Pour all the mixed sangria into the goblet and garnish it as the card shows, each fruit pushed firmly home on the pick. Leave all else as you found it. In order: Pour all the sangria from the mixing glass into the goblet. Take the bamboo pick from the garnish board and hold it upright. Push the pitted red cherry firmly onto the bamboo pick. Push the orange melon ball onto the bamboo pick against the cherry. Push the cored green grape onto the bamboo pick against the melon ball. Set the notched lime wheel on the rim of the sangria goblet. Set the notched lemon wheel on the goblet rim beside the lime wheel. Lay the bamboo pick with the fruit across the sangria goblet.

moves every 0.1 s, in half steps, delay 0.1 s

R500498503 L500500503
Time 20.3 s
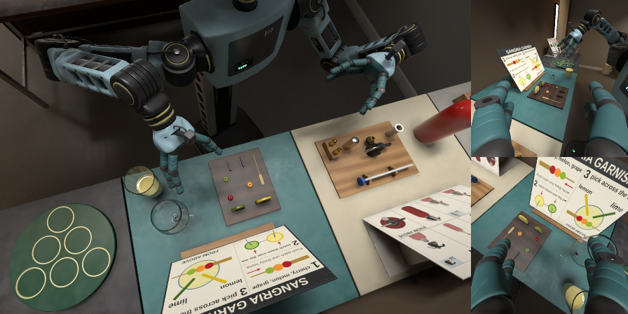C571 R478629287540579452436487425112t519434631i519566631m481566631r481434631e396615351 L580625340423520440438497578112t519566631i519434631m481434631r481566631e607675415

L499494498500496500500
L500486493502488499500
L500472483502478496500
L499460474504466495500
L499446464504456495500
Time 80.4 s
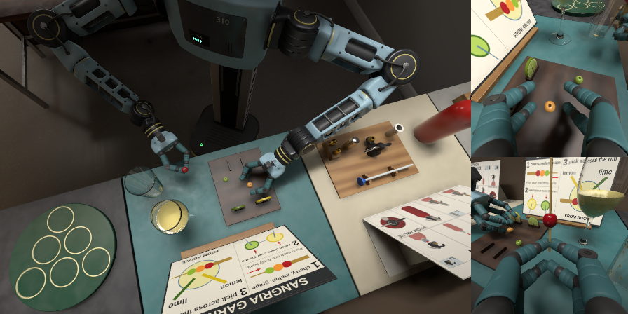C571 R463676298560531426422500437000t519494630i519506630m481502628r481492629e377625383 L517685288435561455443500582038t519527631i519473631m481473631r481527631e610619352

L496516501t500495500i500505500m500506500r500495500
Lt500495500i500505500m500506500r500495500
Lt500495500i500505500m500506500r500495500
L500500503t500495500i500505500m500506500r500495500
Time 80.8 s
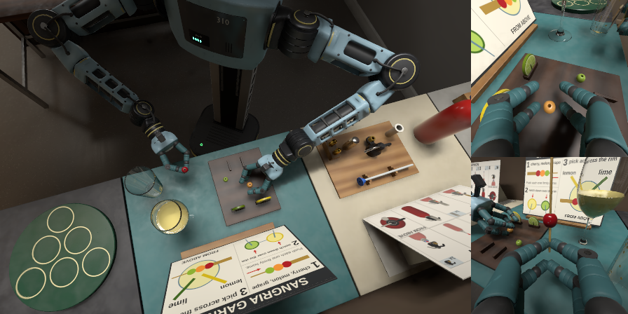C571 R463676298560531426422500437000t519494630i519506630m481502628r481492629e377625383 L516687288435561455443500582026t519520631i519478631m481480631r481522631e609619350

Lt500495500i500505500m500506500r500495500
Lt500495500i500505500m500506500r500495500
Lt500495500i500505500m500506500r500495500
Lt500495500i500505500m500501500r500500501
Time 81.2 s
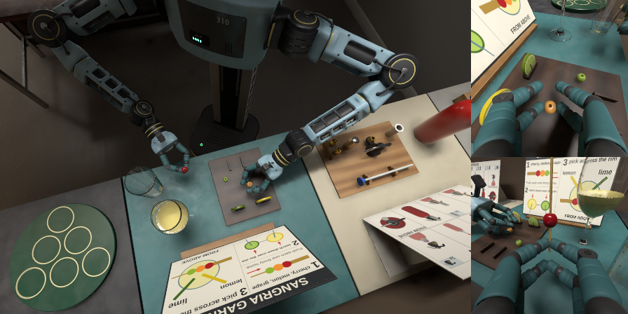C571 R463676298560531426422500437000t519494630i519506630m481502628r481492629e377625383 L516687288435561455443500582014t519514631i519484631m481485632r481518631e609619350

Lt500495500i500505500r500501500
Lt500495500i500505500r500500499
Lt500495500i500505500
Lt500495500i500505500
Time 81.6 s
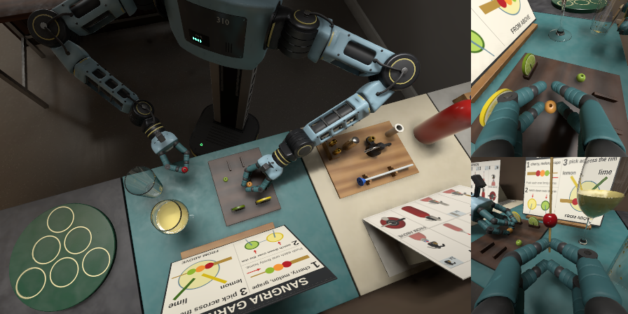C571 R463676298560531426422500437000t519494630i519506630m481502628r481492629e377625383 L516687288435561455442500582003t519508631i519490631m481485632r481519631e609619350

Lt500496500i500505500
Lt500499500i500503500m500502499
Lt500495497i500508496m500511496r500491497
Lt500489494i500517490m500520491r500481493
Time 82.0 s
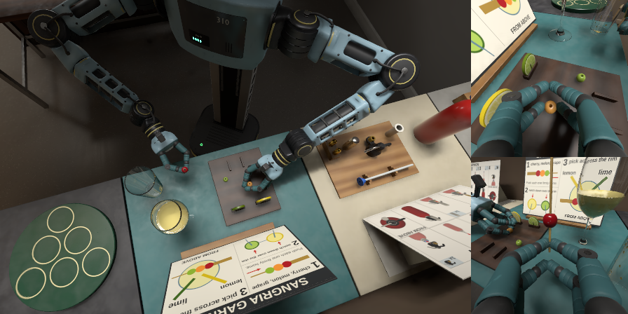C571 R463676298560531426422500437000t519494630i519506630m481502628r481492629e377625383 L516687288435561455442500582000t519506631i519493631m481486631r481518631e609619350

Lt500487493i500519489m500522490r500479492
Lt500494498i500509496m500511496r500490497
Lt500499500i500502499m500504499r500496499
L501496502t500500499i500501499r500496499
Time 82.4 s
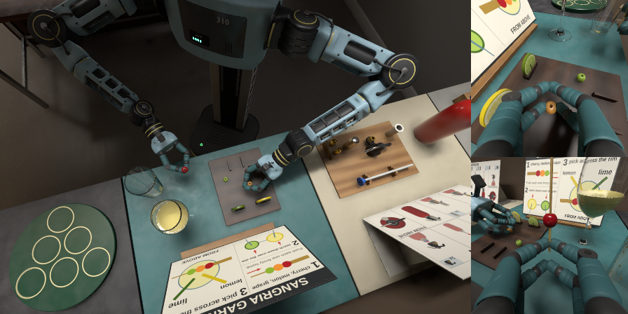C571 R463676298560531426422500437000t519494630i519506630m481502628r481492629e377625383 L516687288435561455443500582000t519505631i519493631m481488631r481517631e609619350

L501490502
L503478505m500505498
L506460508
L503436515501502502500
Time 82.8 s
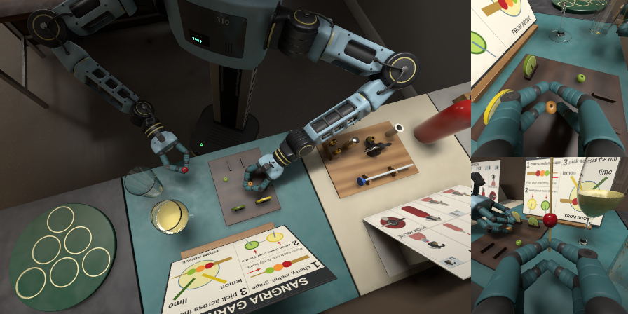C571 R463676298560531426422500437000t519494630i519506630m481502628r481492629e377625383 L517685288436561455442500582000t519506630i519493630m481487631r481518631e610619353

L497414520503502505500
L474398526509504509500
L452390529512504514500i500503499
L430388530516506516500t500498500
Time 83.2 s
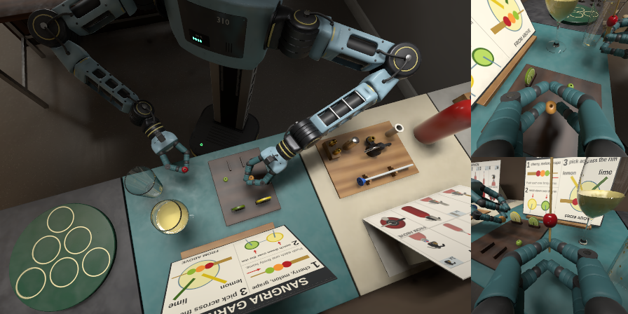C571 R463676299560531426422500437000t519494630i519506630m481502628r481492629e377625383 L514670291433561457443495582000t519506630i519493630m481487631r481518631e611618358

L419388528516506516500
L414388527516508516500
L412388525516508516500t500498499
L412388521516510516500
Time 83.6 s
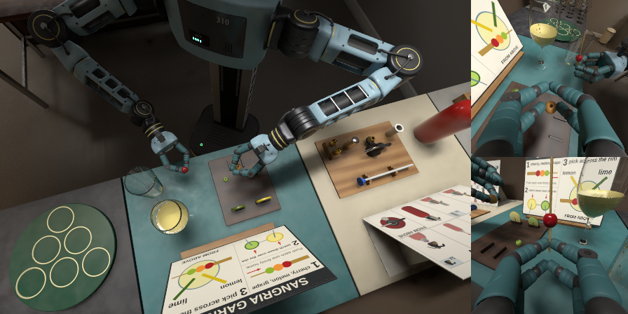C571 R463676298560531426422500437000t519494630i519506630m481502628r481492629e377625383 L501653295427559465447483583000t519506631i519493630m481487631r481518631e609616351

L418394516514510512500
L430410512512510511500
L446432511t500498499
L467456509506504505500
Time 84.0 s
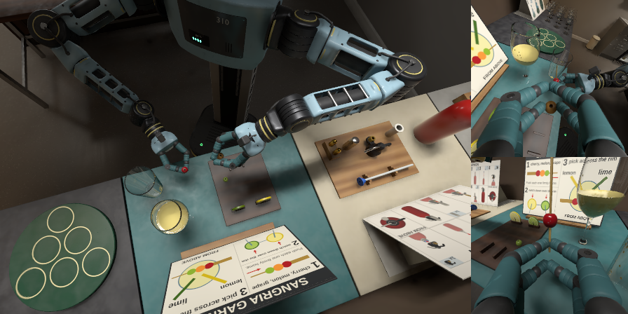C571 R463676298560531426422500437000t519494630i519506630m481502628r481492629e377625383 L490638297422557473452474584000t519506630i519493630m481487631r481518631e604611340

L485478506502502503500
hold
hold
hold
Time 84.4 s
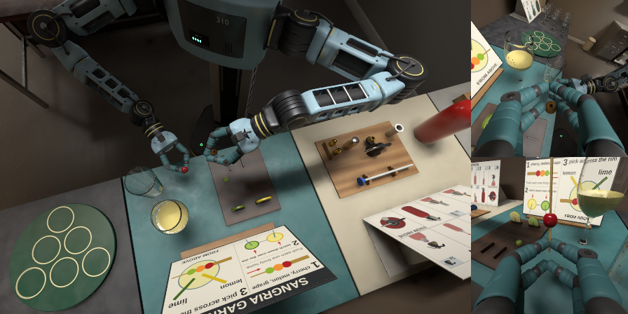C571 R463676298560531426422500437000t519494630i519506630m481502628r481492629e377625383 L488635297421556475453472584000t519506630i519493630m481487631r481518631e603610339

L500500503
hold
hold
hold
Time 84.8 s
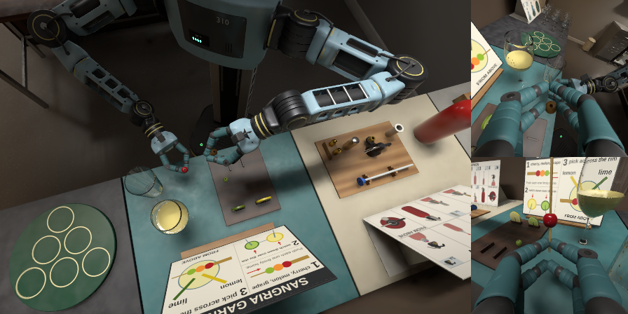C571 R463676298560531426422500437000t519494630i519506630m481502628r481492629e377625383 L488635297421556475453472584000t519506630i519493630m481487631r481518631e603610339

L481500491
L461500479
L443500467502500499500
L432500462e436470433
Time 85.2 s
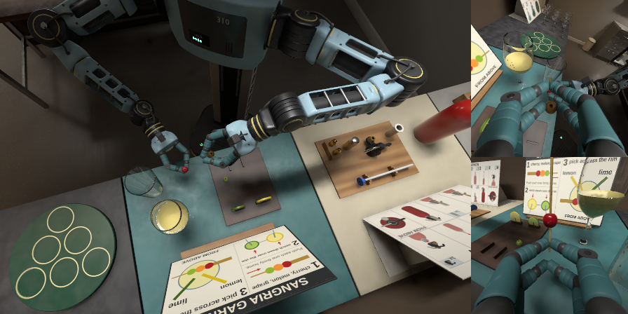C571 R463676298560531426422500437000t519494630i519506630m481502628r481492629e377625383 L483635295421556475453472584000t519506630i519493630m481487631r481518631e599609334

L428498460
L430498463499500498500
L443500471
L456502479
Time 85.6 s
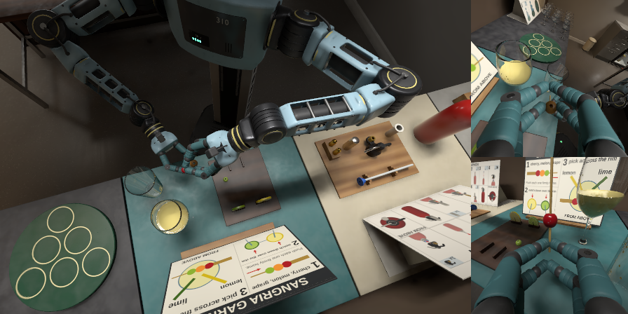C571 R463676298560531426422500437000t519494630i519506630m481502628r481492629e377625383 L473636288422557476453472584000t519506630i519493630m481487631r481518631e589605324

L472506488
Rt499523487i501460463 L482510495
L490516500
L493520505
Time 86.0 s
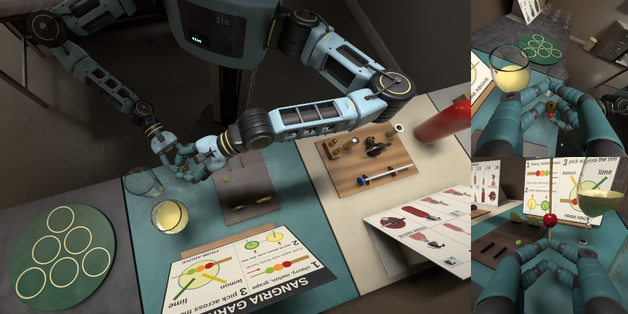C571 R463676298560531426422500437000t519494630i519506630m481502628r481492629e377625383 L469637287422557475453472584000t519506630i519493630m481487631r481518631e585604322

L496522508
L495528511
L492540513
L492554516
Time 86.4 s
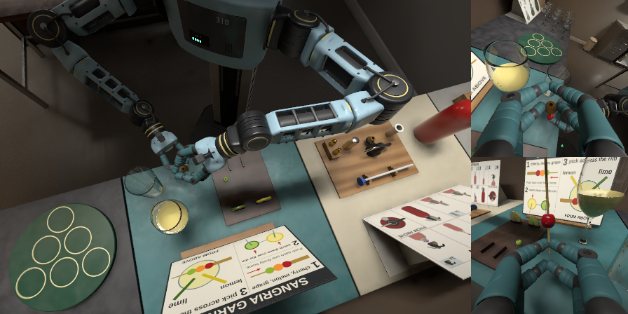C571 R463676298560531426422500437000t518494630i519506630m481502628r481492629e377625383 L468642287422557475453473584000t519506630i519493630m481487631r481518631e585606321

L488564518
L488564518
Rt500524485i501461465 L492554516
L495538513
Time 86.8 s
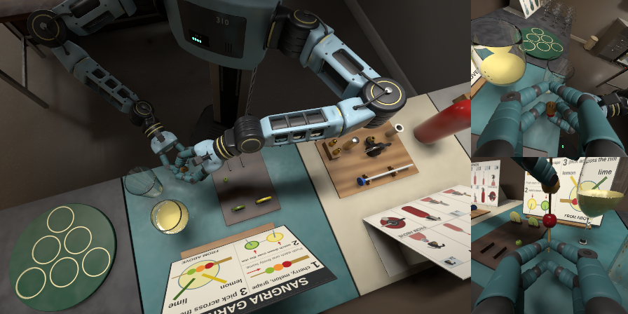C571 R462676298560531426422500437000t519494631i519506630m481502628r481492629e377625383 L466651290422557475453472584000t519506630i519493630m481487631r481518631e583609320

L497526510
L497520510
hold
hold
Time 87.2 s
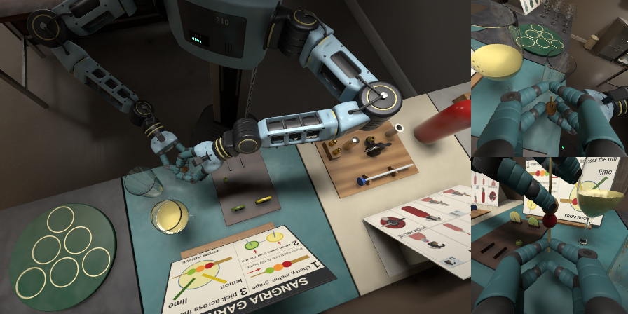C571 R463676299560531426422501437000t519494630i519506630m481502628r481492629e377625383 L466655291422557475453472584000t519506630i519493630m481487631r481518631e583611319

L500504503
hold
hold
L501494502
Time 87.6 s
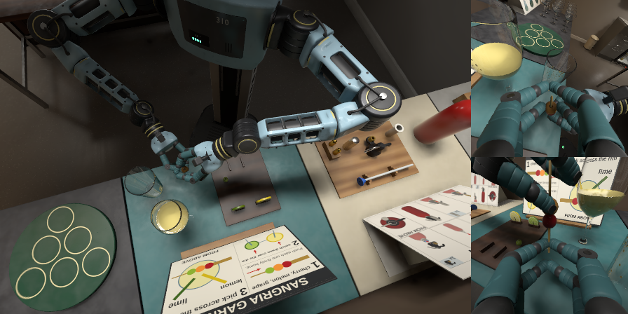C571 R462676299560531426422501437000t518494630i519506630m481502628r481492629e377625383 L466655291422557475453472584000t519506630i519493630m481487631r481518631e583611319

L502490499e500488500
L502488499
hold
hold
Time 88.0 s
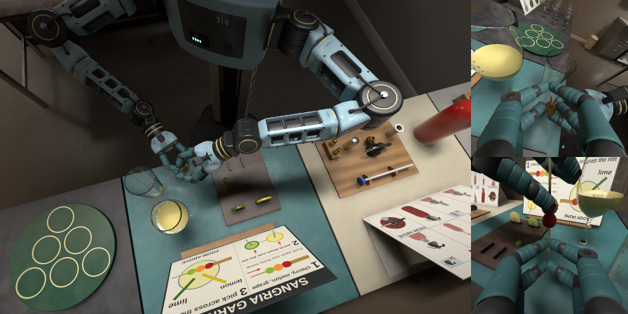C571 R463676298560531426422500437000t519494630i519506630m481502628r481492629e377625383 L466654291422557475453472584000t519506630i519493630m481487631r481518631e583610319

hold
hold
Lt500501500i500501499m500503499r500497499
Lt500511502i500491501m500494500r500504500
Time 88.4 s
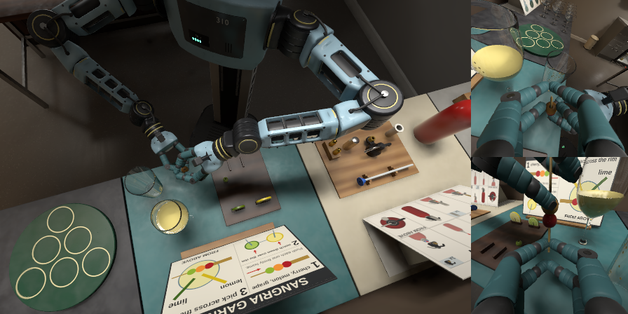C571 R463676298560531426422500437000t519494630i519506630m481502628r481492629e377625383 L466654290422557475453472584000t519506630i519492630m481487631r481518631e583609319

Lt500522501i500479501m500484500r500512500
Lt500524500i500476501m500481500r500514500
hold
hold
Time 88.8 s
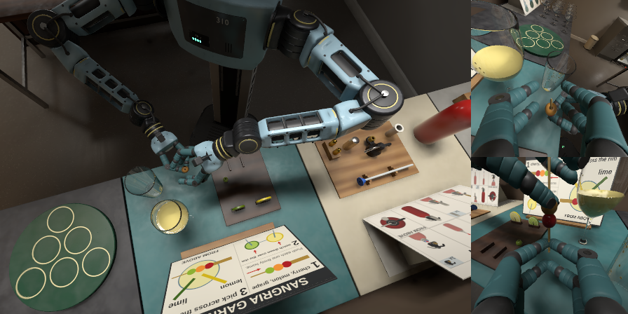C571 R463676298560531426422500437000t519494630i519506630m481502628r481492629e377625383 L466654290422557475453472584042t519530631i519471632m481471631r481530631e583609319

hold
hold
L509494506
L525482512
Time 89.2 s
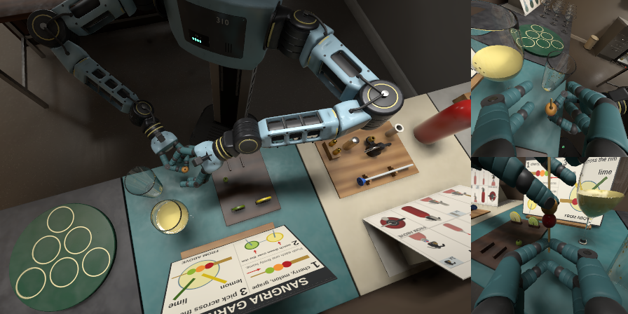C571 R463676298560531426422500437000t519494630i519506630m481502628r481492629e377625383 L466654290422557475453472584049t519532631i519468631m481468631r481532631e583609319

L550472519
L577468526499500498500
Rt500525484i500462466 L596488528494504492500
L602524523490508482500
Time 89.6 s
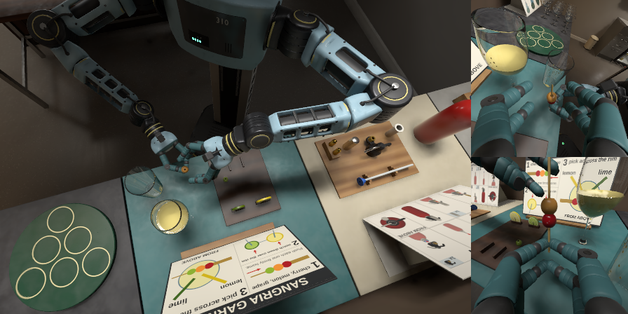C571 R463676298560531426423500437000t519494630i519506630m481502628r481492629e377625383 L476650293422557474453474584049t519532631i519467631m481468631r481532631e593609327

L598560514486514473500
L589588505481516467500
L577604502482516464500
L565610498481516467500
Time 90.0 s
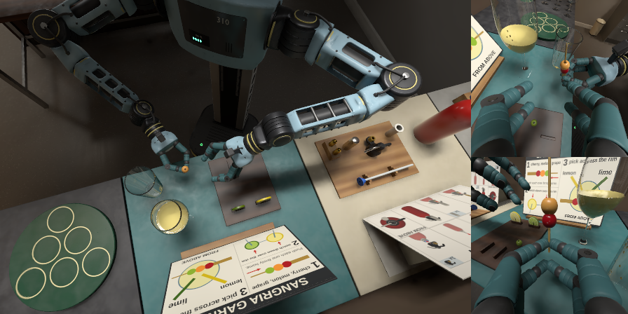C571 R463676298560531426422500437000t519494630i519506630m481502628r481492629e377625383 L491661294430566474457489589049t519532631i519467631m481468631r481532631e600613335

L548604498486512473500
L526590499490508482500
L512566499495504489500
L503538500
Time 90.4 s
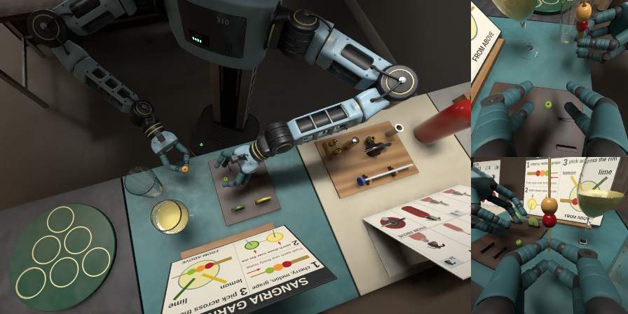C571 R463676298560531426422500437000t519494630i519506630m481502628r481492629e377625383 L497677294436572473461499592049t519532631i519467631m481468631r481532631e600615335

hold
hold
L500500503
hold
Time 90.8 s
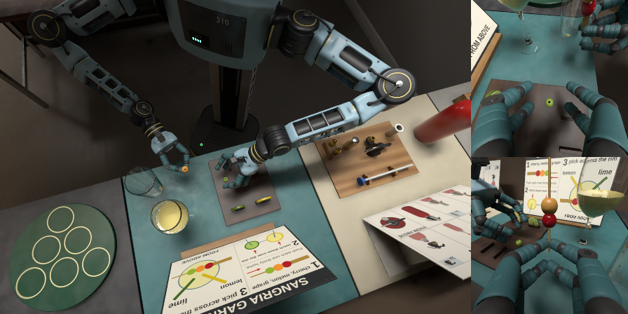C571 R463676298560531426422500437000t519494630i519506630m481502628r481492629e377625383 L497679294437573473461500592049t519532631i519467631m481468631r481532631e600616335

hold
hold
L494514499t500495500i500505500m500505500r500495500e490496485
L490528497
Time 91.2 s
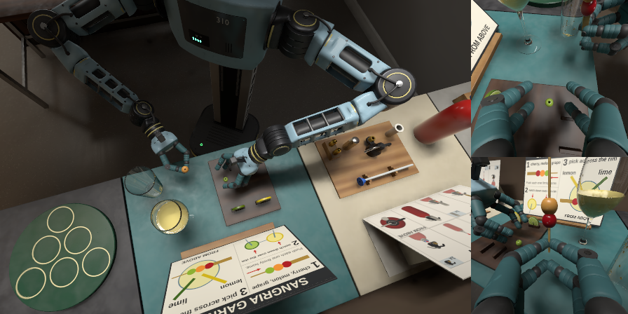C571 R463676298560531426422500437000t519494630i519506630m481502628r481492629e377625383 L497679294437573473461500592047t519532631i519468631m481468631r481532631e599616334

L487538495i500505500m500505500r500495500
L486540498t500496500i500506500m500505500r500495500
L489536498t500495500i500506500m500505500r500495500
L493528500i500506500m500505500r500495500
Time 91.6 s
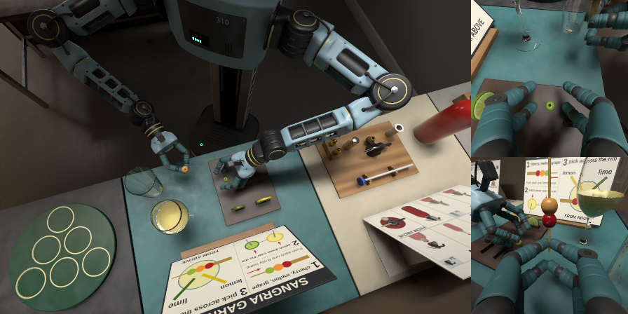C571 R463676298560531426422500437000t519494630i519506630m481502628r481492629e377625383 L495686293437573474461500592035t519525631i519475631m481474631r481526631e596616331

Lt500496500i500506500m500505500r500495500
Lt500496500i500506500m500505500r500495500
Lt500496500i500506500m500505500r500495500
Lt500496500i500506500m500505500r500495500
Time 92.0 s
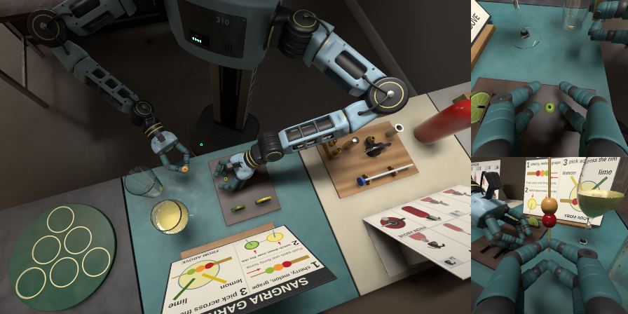C571 R463676298560531426422500437000t519494630i519506630m481502628r481492629e377625383 L494688292437573473461500592023t519520631i519481631m481480631r481520631e595617330

Lt500496500i500506500m500505500r500495500
Lt500496500i500506500m500505500r500495500
Lt500496500i500506500m500505500r500495500
Lt500496500i500506500m500505500r500495500
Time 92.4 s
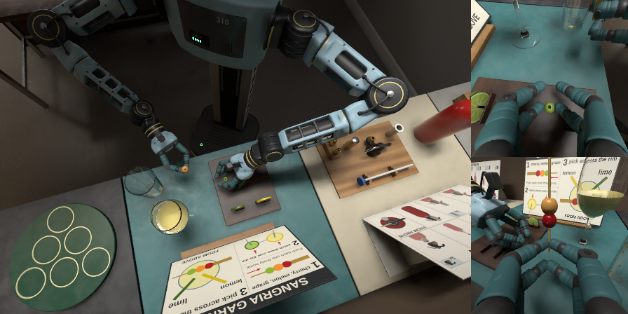C571 R463676298560531426422500437000t519494630i519506630m481502628r481492629e377625383 L494688292437573473461500592011t519516631i519488631m481485631r481515631e595617330

Lt500496501i500506500m500500499r500499500
Lt500496500i500506499m500500499r500500499
Ri500462467 Lt500495500r500500499
Lt500494500i500503500
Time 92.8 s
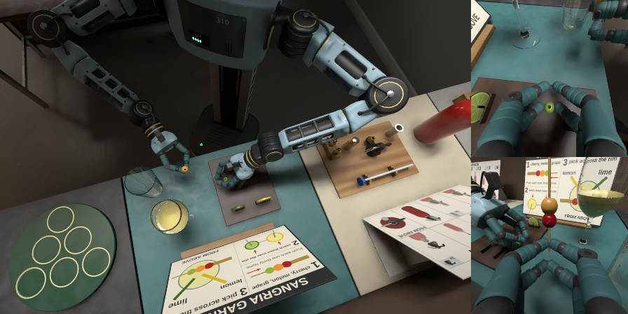C571 R463676298560531426422500437000t519494630i519506630m481502628r481492629e377625383 L494688292437573473461500592000t519511631i519495631m481484631r481515631e595617330

Lt500495500
Li500501500
L500496503t500497498i500506497m500505498r500494498
L500492503t500498498
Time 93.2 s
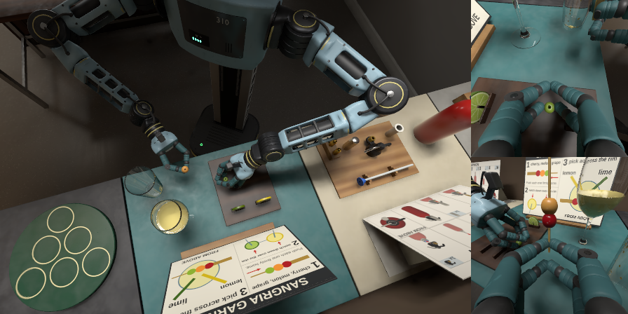C571 R463676298560531426422500437000t519494630i519506630m481502628r481492629e377625383 L494688292437573473461500592000t519507632i519494632m481485631r481515631e595617330

L503480505t500497498i500507497m500506498r500493498
L507464507m500506499
L510438508501498502500t500496499
L509412509504498502500
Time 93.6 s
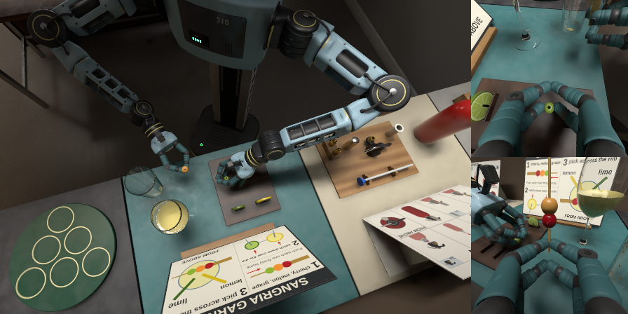C571 R463676298560531426422500437000t519494630i519506630m481502628r481492629e377625383 L495683293437573473461500592000t519508631i519496631m481485631r481513631e597616332

L496388512509496506500
L481372511514494510500
L468362510519492513500t500497498
L460358509523490516500e486462488
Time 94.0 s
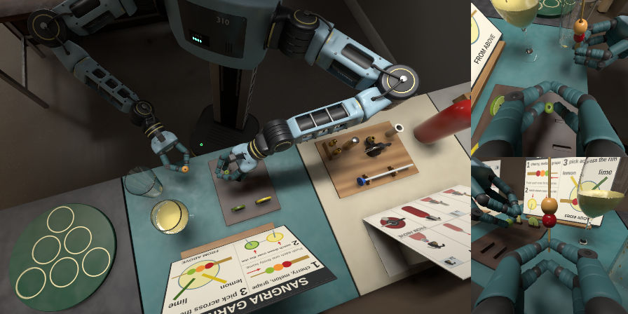C571 R463676298560531426422500437000t519494630i519506630m481502628r481492629e377625383 L494664294435572476458492590000t519508631i519495631m481485631r481513631e600613335

L454358508524490517500i500505498
L454364508523490516500t500497499
L460382509519492513500
L469404507515494511500
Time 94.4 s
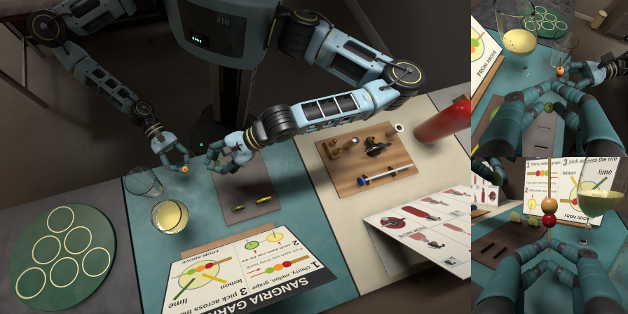C571 R463676298560531426422500437000t519494630i519506630m481502628r481492629e377625383 L487643295431569481454478586000t519508631i519496631m481485631r481513631e597607332

L480438507t500497499
hold
L497486502
L500494503501500502500i500504498
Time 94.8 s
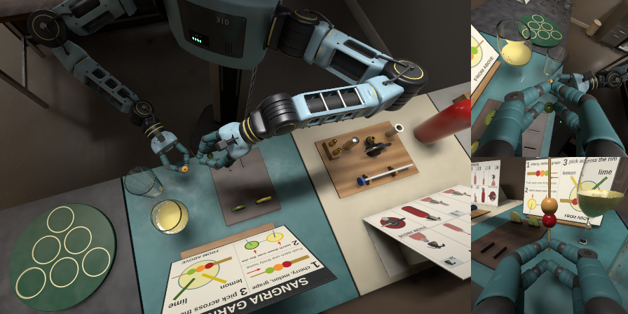C571 R463676298560531426422500437000t519494630i519506630m481502628r481492629e377625383 L484636295429568482453473584000t519508631i519496631m481485631r481513631e595605330

Lt500498499
hold
L500500503
Rt500526483i500462468
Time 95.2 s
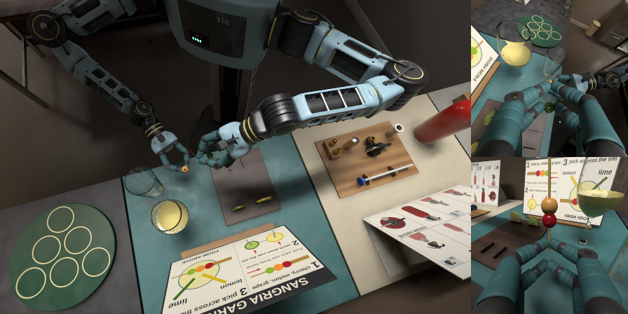C571 R463676298560531426422500437000t519494630i519506630m481502628r481492629e377625383 L484635295428568483453472584000t519508631i519496631m481485631r481513631e595605330

hold
hold
L481500491
L462498480
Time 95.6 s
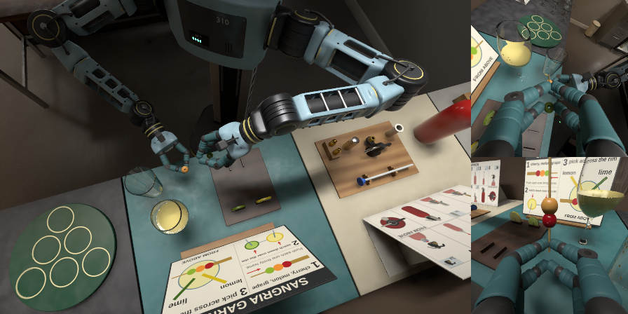C571 R463676298560531426422500437000t519494630i519506630m481502628r481492629e377625383 L484636295428568483453472584000t519508631i519496631m481485631r481513631e595605330

L442498470
L433500464
L435500467
L446500472e449482465
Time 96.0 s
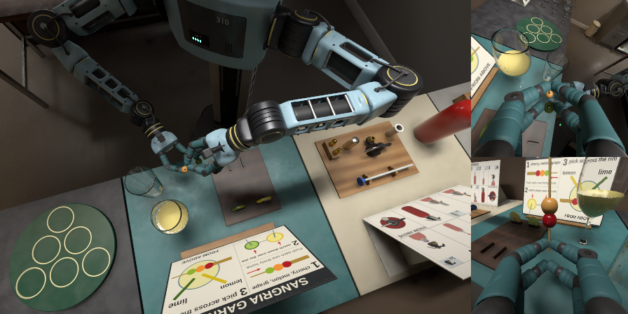C571 R462676298560531426422500437000t519494630i519506630m481502628r481492629e377625383 L474636290429568483454472584000t519508631i519496631m481485631r481513631e586602323

L460502482500498503500i500503498
L470506489
L480510497
L488514501
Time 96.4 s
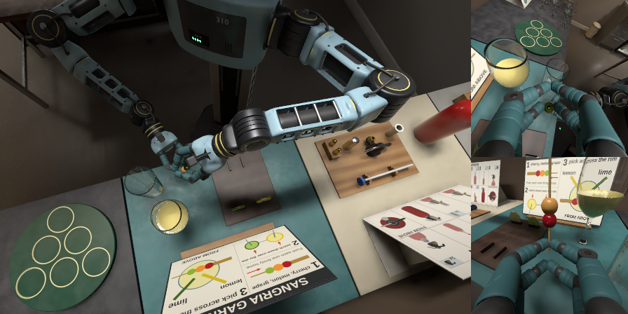C571 R463676298560531426422500437000t519494630i519506630m481502628r481492629e377625383 L469637287428567483453472584000t519508631i519495631m481485631r481513631e581600320

L493518505t500498499
L496522508
L496528508
L495534511
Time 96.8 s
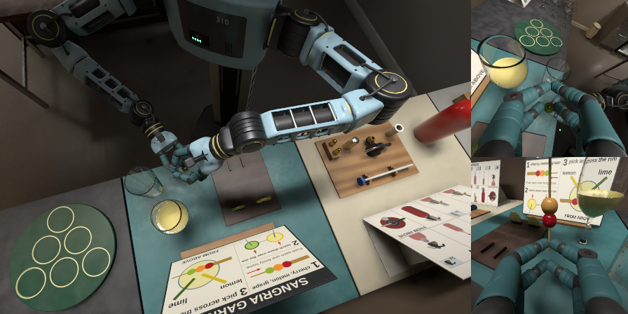C571 R463676298560531426422500437000t519494630i519506630m481502628r481492629e377625383 L467640288428567483453472584000t519508631i519495631m481485631r481513631e581601319

L492544513
L492552516
L490546514
L494536512
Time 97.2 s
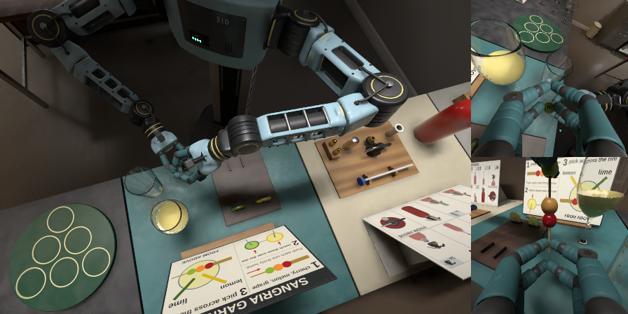C571 R463676298560531426422500437000t519494630i519506630m481502628r481492629e377625383 L466647289428567483453472584000t519508631i519495631m481485631r481513631e580603318

L494526509
L497520507
L499512506
hold
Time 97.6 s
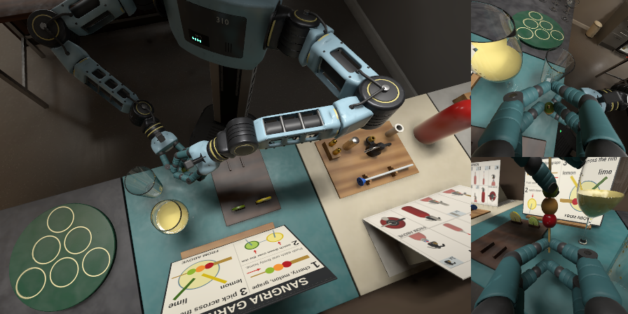C571 R463676299560531426422500437000t519494630i519506630m481502628r481492629e377625383 L465651290428567483453472584000t519508631i519495631m481485631r481513631e579604317

hold
hold
L501496502
Ri500463469 L503490500
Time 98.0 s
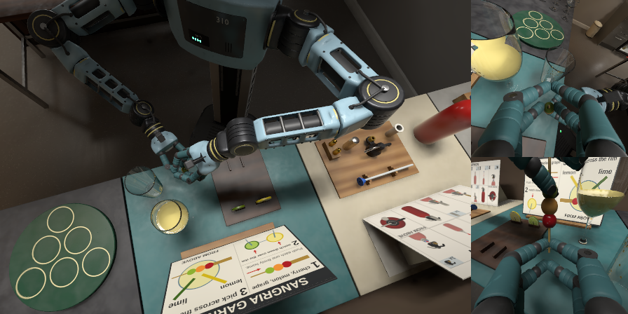C571 R463676299560531426422500437000t519494630i519506630m481502628r481492629e377625383 L466651290428567483453472584000t519508631i519495631m481485631r481513631e579604318

hold
L501492502
hold
hold
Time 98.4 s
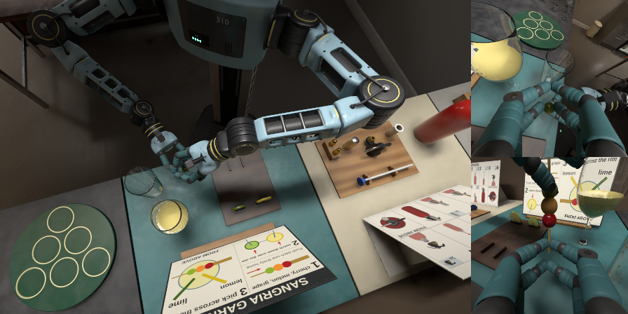C571 R463676298560531426422500437000t519494630i519506630m481502628r481492629e377625383 L466650290428567483453472584000t519508631i519495631m481485631r481514631e579604318

hold
L501496502t500501499i500501499m500504498r500496499
Lt500509500i500491500m500498499r500503499
Lt500517501i500480501m500491500r500510500
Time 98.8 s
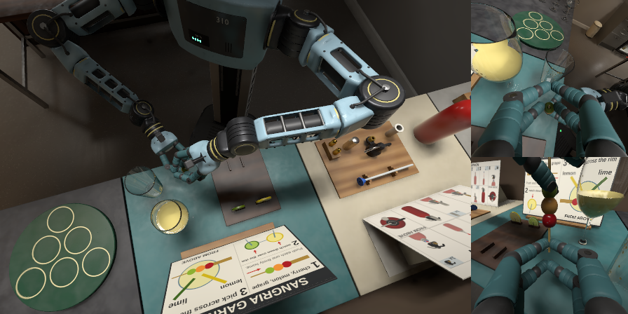C571 R463676298560531426422500437000t519494630i519506630m481502628r481492629e377625383 L466650290428567482453472584000t519511630i519494630m481485631r481514631e579604318

Lt500518501i500477501m500488500r500513500
Li500483500
Lt500505500i500492500
Lm500498500r500502500
